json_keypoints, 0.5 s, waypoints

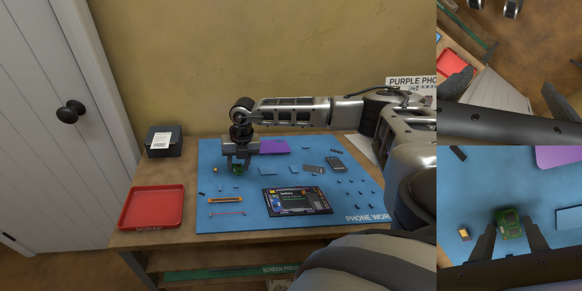R 427 -351 28, 0 0 -100, -52 -85 0, 44. L 300 150 305, 0 0 -100, 0 100 0, 110. Base. Head -35 39. Camera 110 -49 477, 63 -44 -64, -57 -82 0
{"right": {"points": [426.3, -350.8, 147.8, 443.4, -323.6, 27.8, 410.0, -378.5, 27.8]}, "left": {"points": [300.2, 150.1, 425.5, 300.2, 215.1, 305.4, 300.3, 85.1, 305.5]}, "base": [0.0, 0.0, 0.000], "head": [-0.611, 0.689]}

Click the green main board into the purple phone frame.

{"right": {"points": [426.3, -350.7, 147.9, 439.7, -330.1, 27.9, 413.8, -371.9, 27.9]}, "head": [-0.609, 0.689]}
